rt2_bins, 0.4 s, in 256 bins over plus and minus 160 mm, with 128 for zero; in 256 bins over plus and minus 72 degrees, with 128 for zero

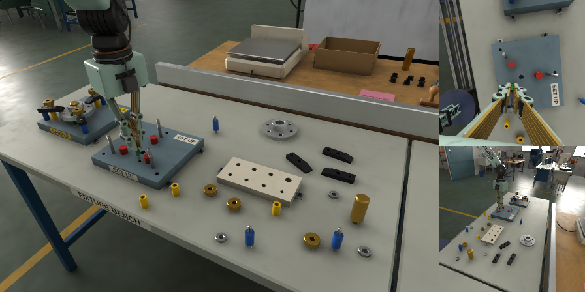R 769 378 102, 0 0 -100, 96 -26 0, 8. Base. Camera 287 -204 579, 69 43 -58, 50 -86 -5

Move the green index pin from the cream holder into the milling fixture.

0 128 128 115 127 128 128 255 128 128 128
